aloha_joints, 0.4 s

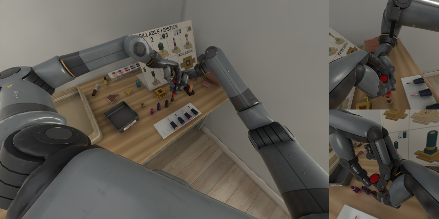R joints 60 14 -36 74 92 -85 18, 520 131 92, -74 22 -64, 47 84 -25, 5, tips 16 31 123, 25 60 124, 6 45 63, -14 43 57. L joints 40 80 -35 109 -79 51 -162, 517 132 143, -15 -41 -90, -93 37 -2, 15, tips 17 -31 123, 25 -62 124, 6 -64 124, -13 -41 58. Torso joints 546. Base. Head 22 54. Camera 119 29 491, 55 21 -81, 37 -93 0
[0.695, 1.392, -0.615, 1.906, -1.386, 0.883, -2.822, 0.16, 0.017, -0.031, 0.123, 0.025, -0.062, 0.124, 0.006, -0.064, 0.124, -0.013, -0.041, 0.058, 1.042, 0.248, -0.632, 1.284, 1.598, -1.492, 0.314, 0.05, 0.016, 0.031, 0.123, 0.025, 0.060, 0.124, 0.006, 0.045, 0.063, -0.014, 0.043, 0.057, 0.546, 0.000, 0.000, 0.000, 0.377, 0.943]

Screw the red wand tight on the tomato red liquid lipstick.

[0.687, 1.382, -0.607, 1.892, -1.360, 0.890, -2.868, 0.24, 0.017, -0.026, 0.123, 0.025, -0.067, 0.124, 0.006, -0.069, 0.124, -0.013, -0.040, 0.059, 1.057, 0.236, -0.633, 1.254, 1.607, -1.508, 0.286, 0.00, 0.020, 0.045, 0.119, 0.024, 0.047, 0.120, 0.006, 0.045, 0.063, -0.013, 0.042, 0.056, 0.546, 0.000, 0.000, 0.000, 0.378, 0.943]
